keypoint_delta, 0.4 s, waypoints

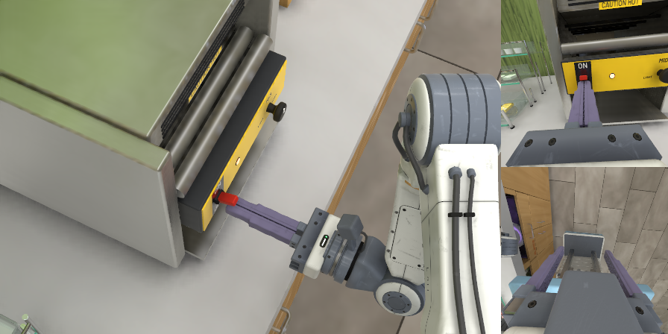R 499 794 236, 0 100 0, 90 0 -43, 80. L 10 926 404, -90 0 44, 44 0 90, 0. Camera 1948, 3 89 45, 100 -3 0

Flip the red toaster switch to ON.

R500500500 L558512472535501573465500429
